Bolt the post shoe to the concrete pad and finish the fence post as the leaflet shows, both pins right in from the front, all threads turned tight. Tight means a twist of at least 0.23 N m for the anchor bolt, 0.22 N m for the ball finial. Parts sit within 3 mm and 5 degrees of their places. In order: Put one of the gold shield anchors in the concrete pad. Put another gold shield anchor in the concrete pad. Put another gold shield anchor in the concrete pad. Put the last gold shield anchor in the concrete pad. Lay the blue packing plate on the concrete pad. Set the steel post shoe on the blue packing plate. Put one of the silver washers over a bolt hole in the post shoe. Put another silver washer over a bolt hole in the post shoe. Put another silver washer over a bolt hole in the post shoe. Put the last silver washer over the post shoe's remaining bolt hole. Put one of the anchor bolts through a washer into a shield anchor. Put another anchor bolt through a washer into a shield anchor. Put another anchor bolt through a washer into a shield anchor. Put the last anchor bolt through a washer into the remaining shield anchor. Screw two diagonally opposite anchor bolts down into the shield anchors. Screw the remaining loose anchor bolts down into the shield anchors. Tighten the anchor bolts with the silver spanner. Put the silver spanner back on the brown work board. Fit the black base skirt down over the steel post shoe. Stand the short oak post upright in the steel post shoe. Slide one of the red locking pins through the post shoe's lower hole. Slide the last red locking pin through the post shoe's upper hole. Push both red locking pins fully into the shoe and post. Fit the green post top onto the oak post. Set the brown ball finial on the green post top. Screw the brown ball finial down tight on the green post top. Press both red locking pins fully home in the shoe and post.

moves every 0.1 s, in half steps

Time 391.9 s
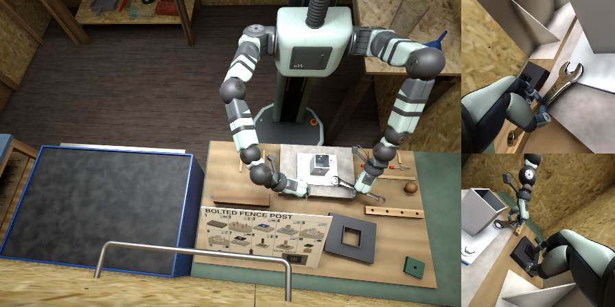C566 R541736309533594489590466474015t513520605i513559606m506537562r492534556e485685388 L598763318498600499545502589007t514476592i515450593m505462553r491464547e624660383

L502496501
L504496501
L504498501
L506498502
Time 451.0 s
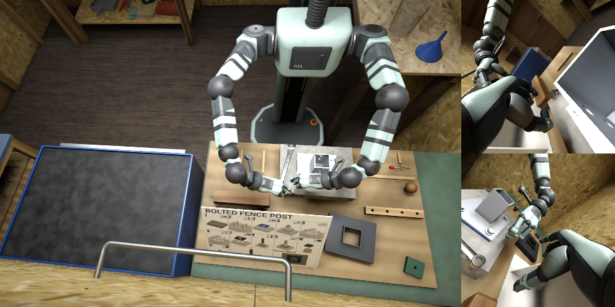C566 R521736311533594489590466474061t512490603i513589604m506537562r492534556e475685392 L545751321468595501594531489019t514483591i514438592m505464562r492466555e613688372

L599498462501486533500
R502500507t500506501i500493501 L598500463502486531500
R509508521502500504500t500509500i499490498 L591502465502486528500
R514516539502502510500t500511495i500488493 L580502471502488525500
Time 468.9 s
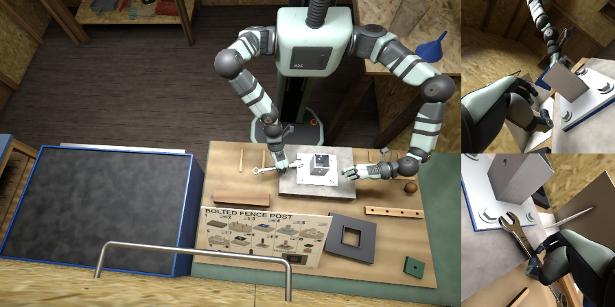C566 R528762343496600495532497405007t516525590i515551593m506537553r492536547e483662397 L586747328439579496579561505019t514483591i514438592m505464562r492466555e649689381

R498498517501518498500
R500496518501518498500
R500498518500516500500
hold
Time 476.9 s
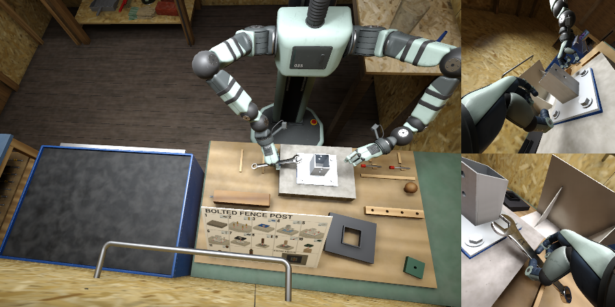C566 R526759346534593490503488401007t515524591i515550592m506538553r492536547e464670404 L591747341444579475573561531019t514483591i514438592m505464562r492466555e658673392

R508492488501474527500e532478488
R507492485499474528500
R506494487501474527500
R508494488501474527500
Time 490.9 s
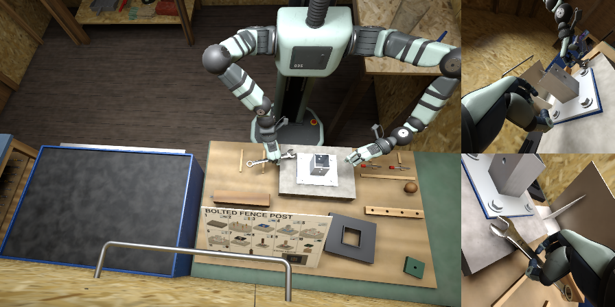C566 R522761351500600496527496404007t514524592i515550592m506538553r492536547e474662402 L591747341444579475573561531019t514483591i514438592m505464562r492466555e658673392

R508500488500464500500
R509498487500464500500
R510498488500462500500
R510498488500462500500
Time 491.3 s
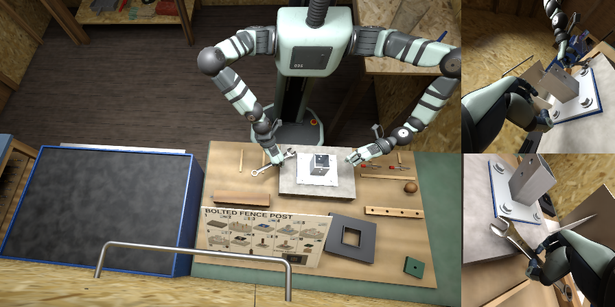C566 R524761348500600496553496415007t514524592i515550592m506538553r492536547e469665403 L591747341444579475573561531019t514483591i514438592m505464562r492466555e658673392

R510498488500464500500
R511498491500464500500
R512498492500462500500
R513500491500462500500
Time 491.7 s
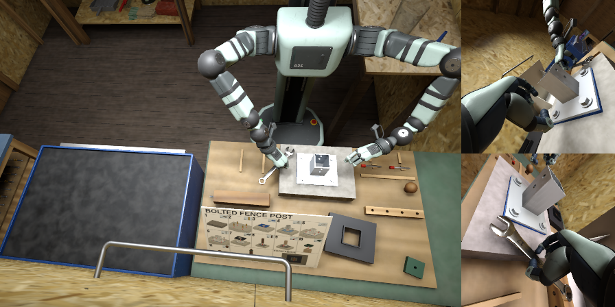C566 R526761345501600496575497434007t514524592i515550592m506538553r492536547e469667402 L591747341444579475573561531019t514483591i514438592m505464562r492466555e658673392

R515500495500464500500
R517500496500464500500
R517502499501464498500
R516504500501468498500
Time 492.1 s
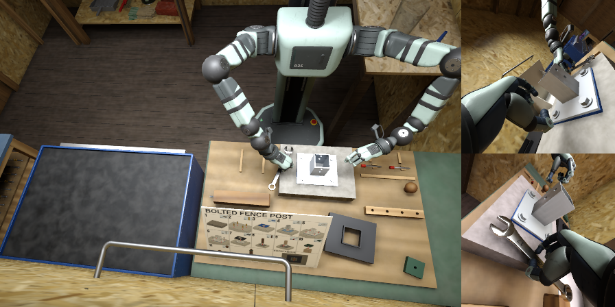C566 R530761344502600497589497454007t514524592i515550592m506538553r492536547e472669399 L591747341444579475573561531019t514483591i514438592m505464562r492466555e658673392

R511508499498476499500
R507514501498484499500
R502508501500494500500
hold
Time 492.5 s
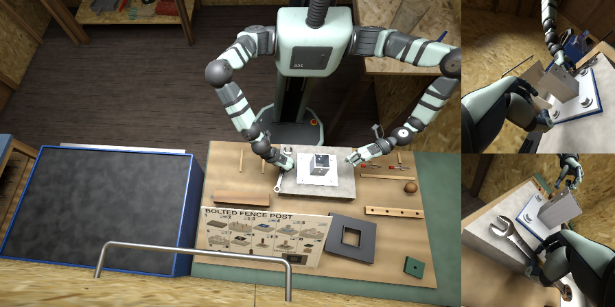C566 R532764343503600497594496466007t514524592i515550592m506538553r492536547e474672396 L591747341444579475573561531019t514483591i514438592m505464562r492466555e658673392

hold
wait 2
R499504502t501512493i502488493
R499510502t501509496i501492496
R499508502t500503499i500497499
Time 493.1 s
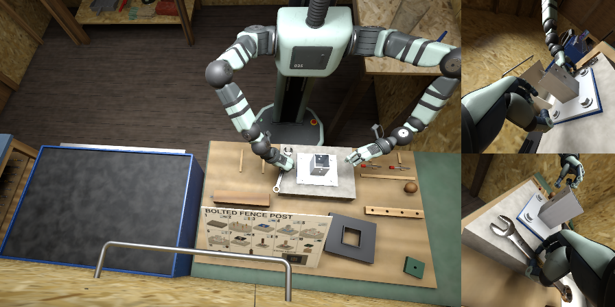C566 R531765343503600497594496466007t514524592i515550593m506538553r492536547e474672396 L591747341444579475573561531019t514483591i514438592m505464562r492466555e658673392

Rt500499500i501500500
Ri500501500
R499498504t500499500
Rt500498500i499504500m500500502r500499502
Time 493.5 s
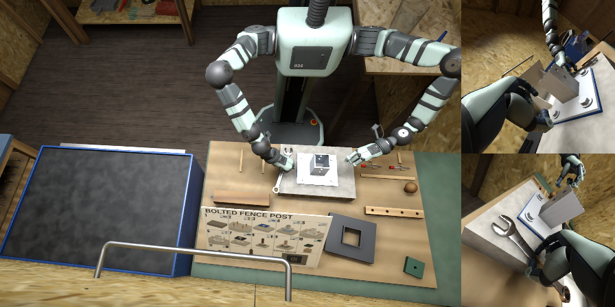C566 R532765344503600497594496466009t514523592i515551593m506538553r492536547e474673396 L591747341444579475573561531019t514483591i514438592m505464562r492466555e658673392

Rt499495500i499507499m500499505r500499504
Ri499508499m500499506r500499504
Rt500498499m500499506r500499505
Ri500502500r500499504
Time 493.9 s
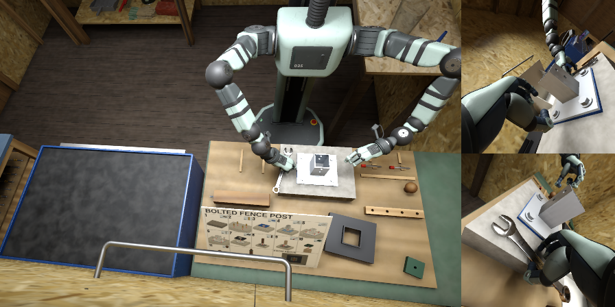C566 R531765344503600497594496466016t514519591i514559592m506536560r492534553e474672396 L591747341444579475573561531019t514483591i514438592m505464562r492466555e658673392

Rt500501499m500500503r500500503
R499502502502496501500r500500502
R498502499503492503500t500501500
R500502500
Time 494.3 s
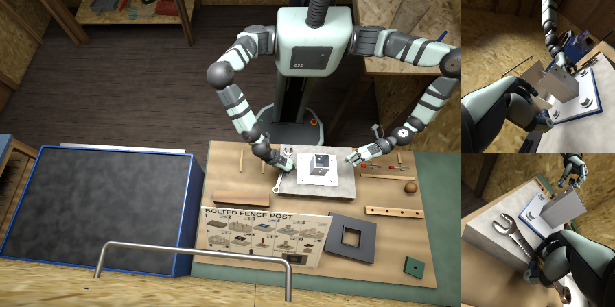C566 R531766343502600498595498469015t514520591i514559592m506536562r492534555e476673395 L591747341444579475573561531019t514483591i514438592m505464562r492466555e658673392

hold
hold
Rt500501500i500498500
Rt501505500i501495500
Ri501495500
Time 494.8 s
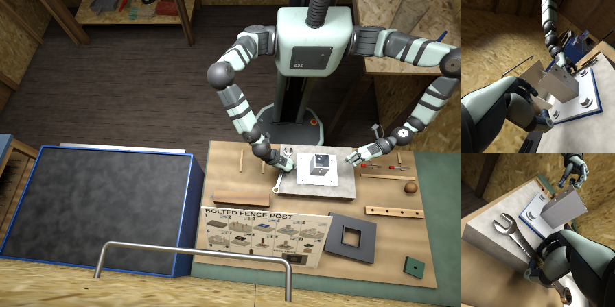C566 R531766343502600498595498469011t514523591i515555592m506536562r492534555e476673395 L591747341444579475573561531019t514483591i514438592m505464562r492466555e658673392

Ri500495500
Rt500497500i500495500
Ri500495500
Ri501495500
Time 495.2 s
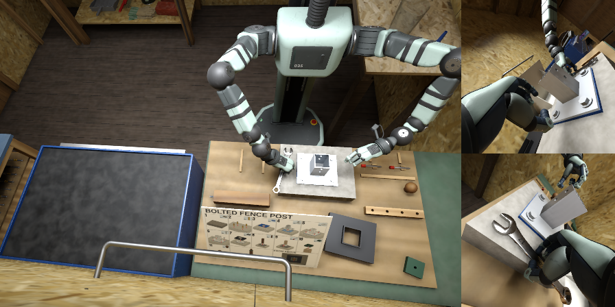C566 R531766343502600498595498469009t514522591i515550592m506536562r492534555e476673395 L591747341444579475573561531019t514483591i514438592m505464562r492466555e658673392

Rt500502499i500499499
Rt500506498i500497497m500500498r500500498
Rt500506498i500497497m500500497
Rt500505498i501495497r500500497
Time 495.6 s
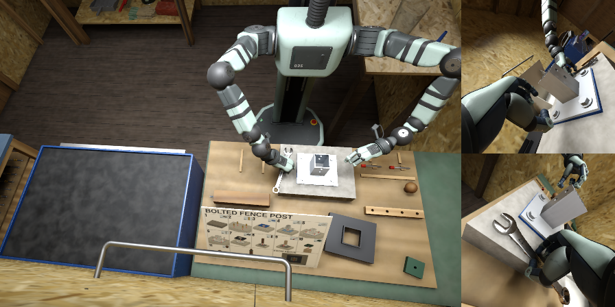C566 R531766343502600498595498469007t514524591i515550592m506536560r492534554e476673395 L591747341444579475573561531019t514483591i514438592m505464562r492466555e658673392

Rt500505498i501493497m500500497
Rt500505498i501492497r500500498
R499494502m500500497r500500498
R499488502
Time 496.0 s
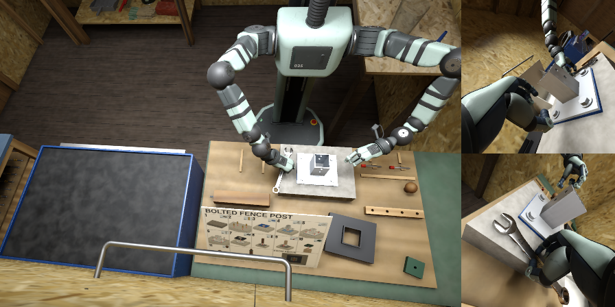C566 R531765343502600498595498469007t514524591i515550592m506536557r492534551e476673395 L591747341444579475573561531019t514483591i514438592m505464562r492466555e658673392

R499484502t500506497m500500497r500500498
R500484503
R500488503m500500498r500501498
hold
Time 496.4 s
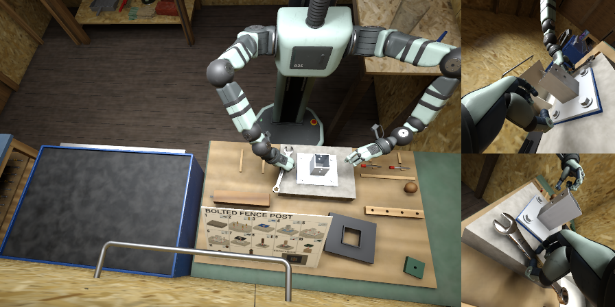C566 R532763343502600498595498469007t514524591i515550593m506536554r492534549e476671396 L591747341444579475573561531019t514483591i514438592m505464562r492466555e658673392

hold
Rm500501499r500501499
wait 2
R497480500500502500500 L489496488500504497500
R497464495500506500500 L478496470501508493500
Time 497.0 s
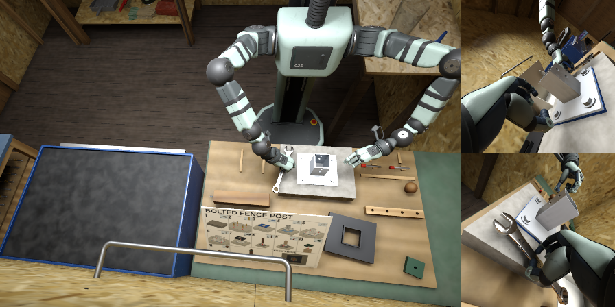C566 R531762343502600498595498469007t514524591i515550593m506537553r492536548e475670396 L590747339444579476573561530019t514483591i514438592m505464562r492466555e657673391

R494472482500516500500 L467494453505512488500
R492488469499526502500 L459492438505516485500
R491494461497532500500e500510494 L454492428503518484500
R491496461497534500500 L449490424504520483500
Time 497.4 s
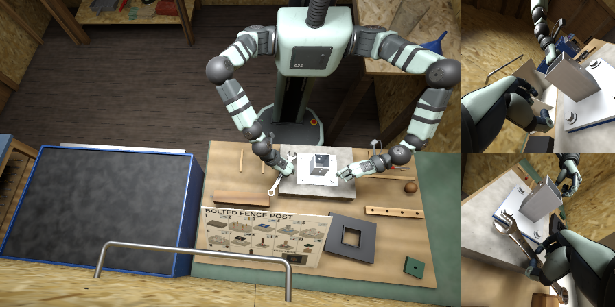C566 R530758335501600497586498449007t514524591i515550593m506537553r492536548e475669397 L580746324452586486584550521019t514483591i514438592m505464562r492466555e646674383

R490496462499534502500 L448490423506520481500
R493494462499532502500 L451490426503518481500
R493494462496534502500 L454490431502518483500
R491496461496534502500 L460490439502516486500
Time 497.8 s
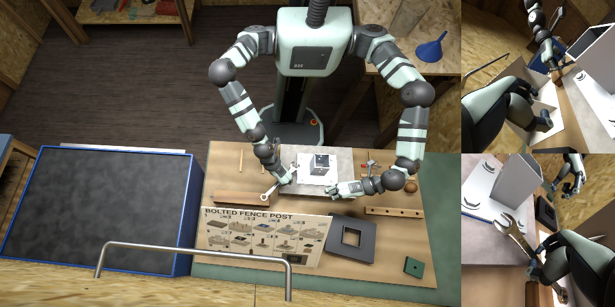C566 R527757326499600496570498429007t514524591i515550593m506537553r492536548e478670395 L569744308462593496592538509019t514483591i514438592m505464562r492466555e630686374

R493496462499532502500 L471492454501510490500e442586479
R493496462499532502500 L484494470500506494500
R495498466499530502500 L494494489
R495500472499528502500 L499498502498500499500
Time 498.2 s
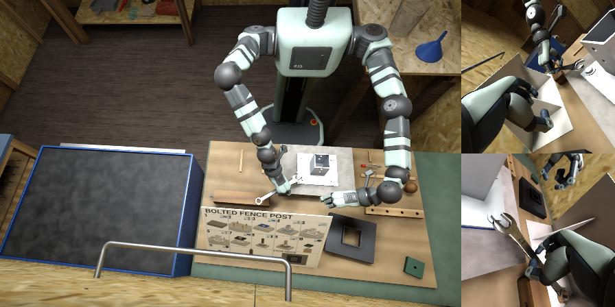C566 R526757318498600496552498414007t514524591i515550593m506537553r492536548e482671393 L566744302466594498594534506019t514483591i514438592m505464562r492466555e620700371

R496510483497516500500
R498518496497506500500
R499514502
hold
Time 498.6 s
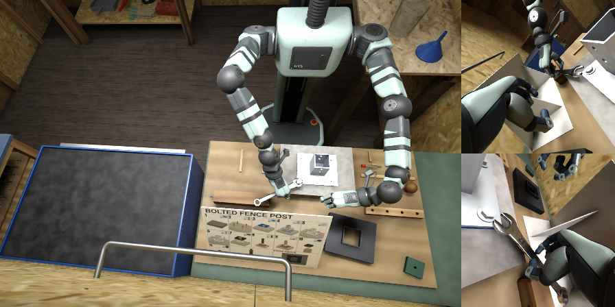C566 R525760316497600495547497412007t514524591i515550593m506537553r492536548e484673391 L566744302466594498594534506019t514483591i514438592m505464562r492466555e620700371

hold
hold
hold
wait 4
L501496511
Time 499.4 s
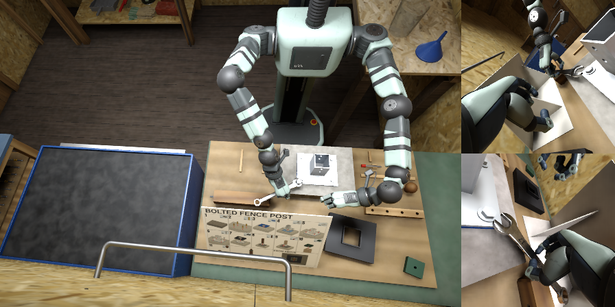C566 R525760316497600495547497412007t514524591i515550593m506537553r492536548e484673391 L566744302466594498594534506019t514483591i514438592m505464562r492466555e620700371

hold
L502498510
hold
Ri502492495r500501499
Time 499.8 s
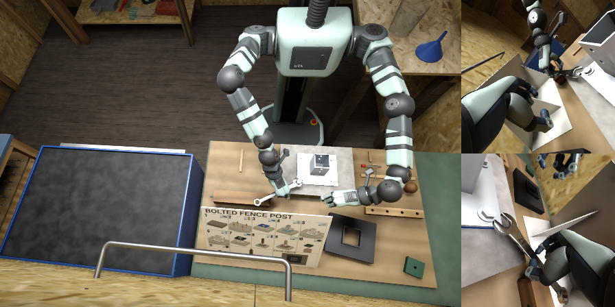C566 R525760316497600495547497412007t514524591i515550593m506537553r492536548e484673391 L566744303466594498594534506019t514483591i514438592m505464562r492466555e621698371

hold
R500500503501500498500
R502502504
R502502504501500498500
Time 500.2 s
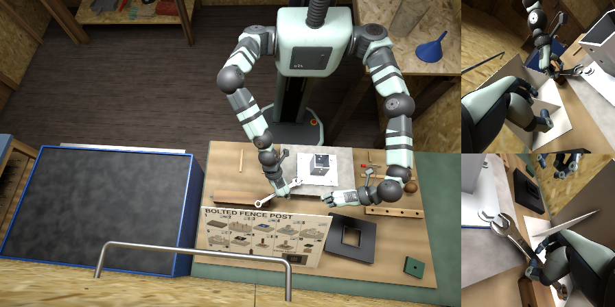C566 R525761316498600496547497412007t514524591i516550592m506537553r492537547e484674391 L566744303466594498594534506019t514483591i514438592m505464562r492466555e621698371

hold
hold
hold
hold
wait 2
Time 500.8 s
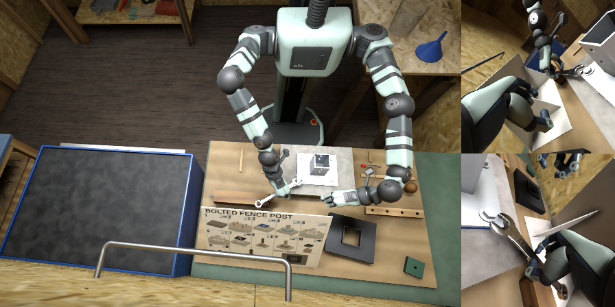C566 R526761316498600496547498412007t514524591i516550592m506537553r492537547e484674391 L566744303466594498594534506019t514483591i514438592m505464562r492466555e621698371

R500498506499508502500
R502500507497514503500
R505500507497510503500
R505498507
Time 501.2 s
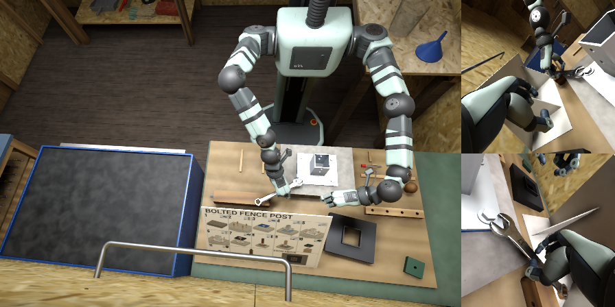C566 R526762317497600495541497409007t514524591i516550592m506537553r492537547e485673391 L566744303466594498594534506019t514483591i514438592m505464562r492466555e621698371

hold
R499498504
R498498506
R496498507500502500500
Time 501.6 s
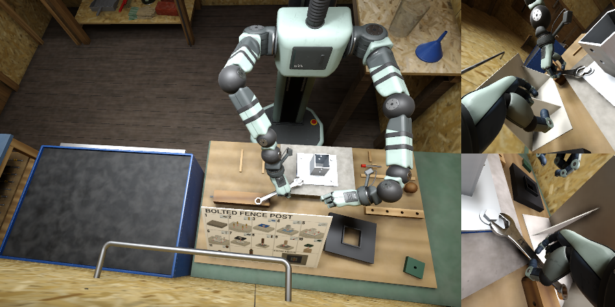C566 R526762318497600495541497409007t514524591i516550592m506537553r492537547e485673391 L566744303466594498594534506019t514483591i514438592m505464562r492466555e621698371

R496498510500506500500
R495496512500510500500
R495496515500516500500
R496496517500518500500
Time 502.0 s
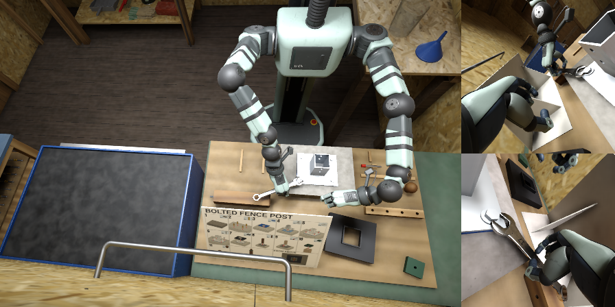C566 R525762320496600496533497406007t515524591i516550592m506537553r492537547e485672392 L566744303466594498594534506019t514483591i514438592m505464562r492466555e621698371

R498498517500518500500
R500498516500516500500
R498498511500510500500
hold
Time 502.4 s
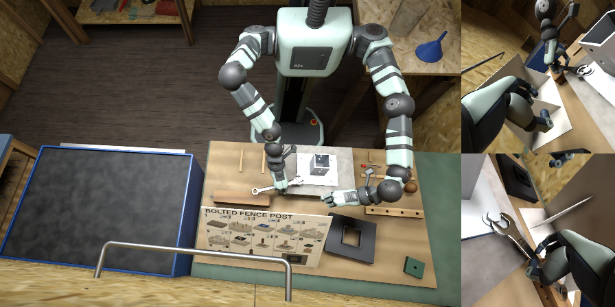C566 R525761322496600496523497403007t514524591i516550592m506537553r492537547e486670392 L566744303466594498594534506019t514483591i514438592m505464562r492466555e621698371

R500498503
hold
hold
hold
R502498507500504500500t501509495i501491494e501508496
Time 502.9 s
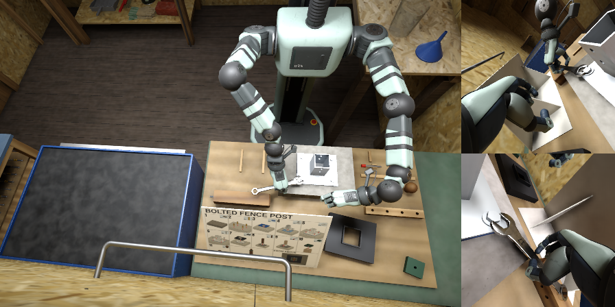C566 R525761323496600497522497402007t514524591i516550592m506537553r492537547e486670392 L566744303466594498594534506019t514483591i514438592m505464562r492466555e621698371

R502498510500508500500i501490494
R504498511500506500500
R506498508499504502500t501510495i502491495
R506500505t501505499i501496500
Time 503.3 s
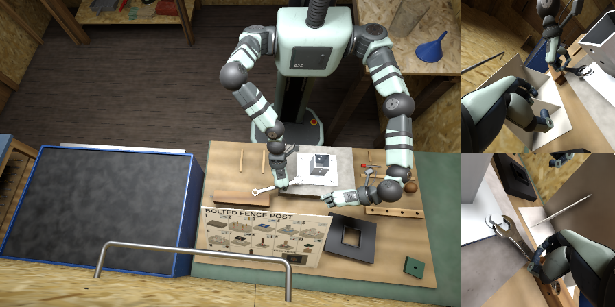C566 R526761324496600496518497402000t515532587i517541588m506537553r492537547e486670392 L566744303466594498594534506019t514483591i514438592m505464562r492466555e621698371

R505500507500502500500t500496503i499504504m499499510r500497509 L499498504
R501498508500506500500t500499503i499501503
R498498509500508500500t499503502
hold
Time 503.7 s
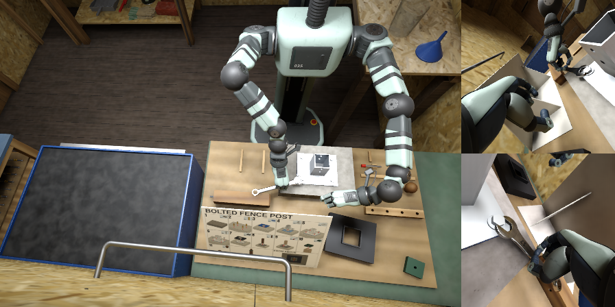C566 R527762325496600497514497401000t515532591i516543591m505536562r492534555e487670392 L566744303466594498594534506019t514483591i514438592m505464562r492466555e621698371

R500498503t500505500
Rt500501499
Rt500497499i499503500
Rt500491500i499510500
Rt500487501i498516500
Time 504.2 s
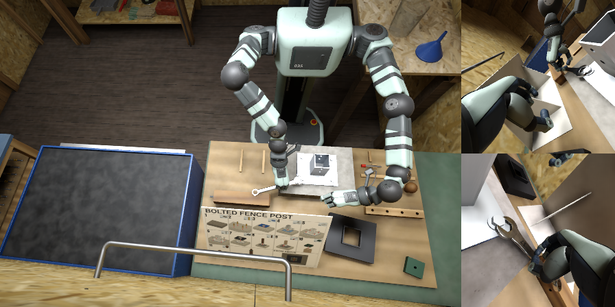C566 R527762325496600497514497401000t514530590i516547591m505536563r492534556e488670392 L566744303466594498594534506019t514483591i514438592m505464562r492466555e621698371

Rt499488500i498514500
hold
hold
hold
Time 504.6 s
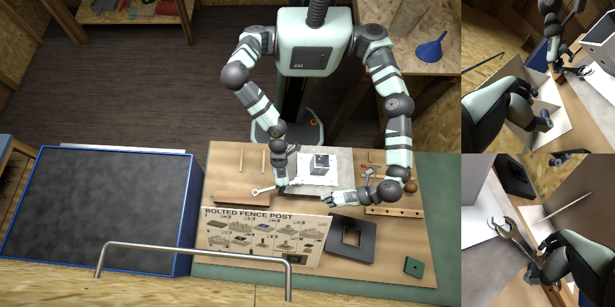C566 R527761325496600497514497401018t513518590i514561592m505536563r492534556e488670392 L566744303466594498594534506019t514483591i514438592m505464562r492466555e621698371

hold
R499504502501498496500
R497508497504494490500
R495510496506494487500
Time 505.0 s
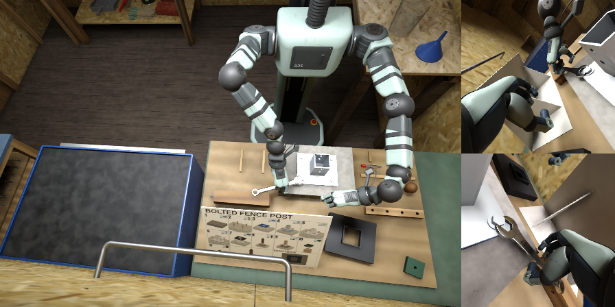C566 R527763325500600499516499401018t513518590i514561592m505536563r492534556e485671392 L566743303466594498594534506019t514483591i514438592m505464562r492466555e621698371

R494510495506492487500
R497508495505492488500
R497506497505494488500
R498504499
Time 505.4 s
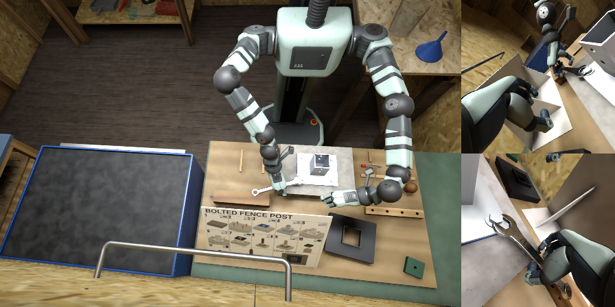C566 R526765323509600503521501402018t513518590i514561592m505536563r492534556e481675392 L566744303466594498594534506019t514483591i514438592m505464562r492466555e621698371

R499500502
hold
hold
hold
R500498500500498497500
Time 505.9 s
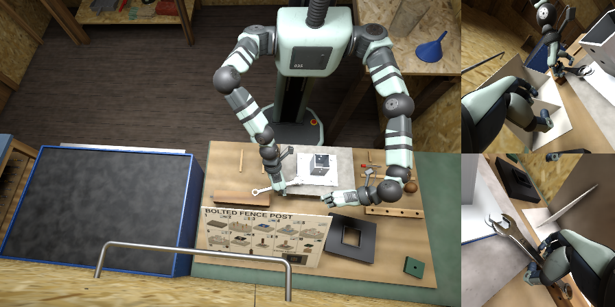C566 R526765323509600503521501402018t513518590i514561592m505536563r492534556e481675392 L566743303466594498594534506019t514483591i514438592m505464562r492466555e621698371

R498498499500496497500t501501500i500498500
Rt501505500i501495500
hold
Ri501495500
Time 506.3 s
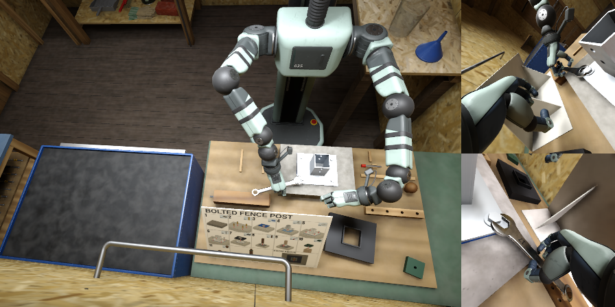C566 R526765323510599503523500403012t514522590i515556592m505536563r492534556e480675392 L566744303466594498594534506019t514483591i514438592m505464562r492466555e621698371

Ri500495500
Rt500501500i500495500
Rt500502500i500495500
Rt500503500i500495500
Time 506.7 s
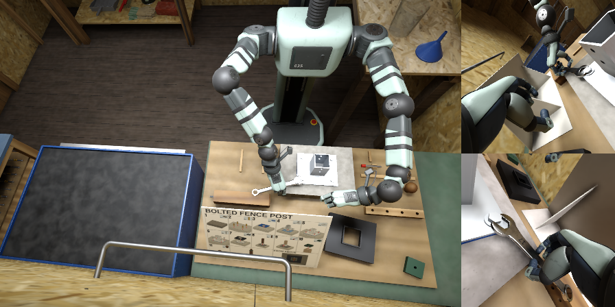C566 R526765323510599503523500403007t514524591i515551592m505536563r492534556e480675392 L566744303466594498594534506019t514483591i514438592m505464562r492466555e621698371

Rt500502500i500499500
Rt500501499i500498498m500500499
Rt501503498i501496497m500500498r500500498
R499496502498500506500m500500497
R500490503494500510500t501504498i501495498r500500497
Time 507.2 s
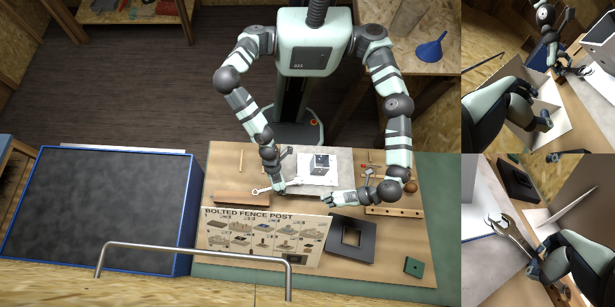C566 R525765323509600502523500403006t515525590i515551591m505536561r492534554e480675392 L566744303466594498594534506019t514483591i514438592m505464562r492466555e621698371

R502486501491500511500t500505498i501494498m500500497
R502484501492500509500t500506498r500500498
R500490503495500506500t500507497i501493497m500500497r500500498
R500494503
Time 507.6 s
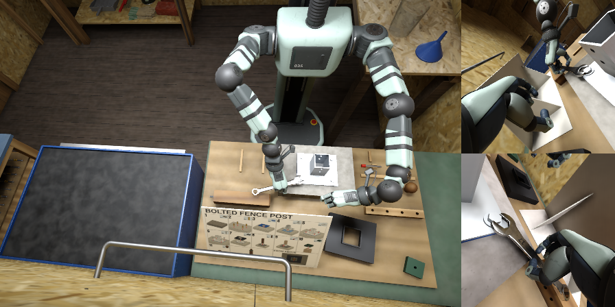C566 R526762323502600497523497403006t515525591i515550592m505536557r492534551e483672392 L566743303466594498594534506019t514483591i514438592m505464562r492466555e621698371

Ri501492497m500500497r500500498
hold
Ri501492496m501500498r500500498
hold
Rm500501499r500501498
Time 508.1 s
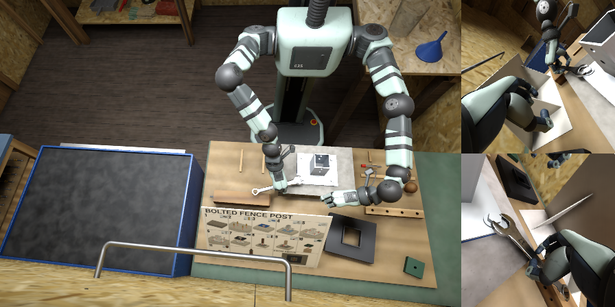C566 R526762323502600497523497403006t515525591i515550593m506536554r492534549e483672392 L566744303466594498594534506019t514483591i514438592m505464562r492466555e621698371

hold
hold
R500496506500502503500
R503494508500504506500m500501499r500501499
R508494509500504506500
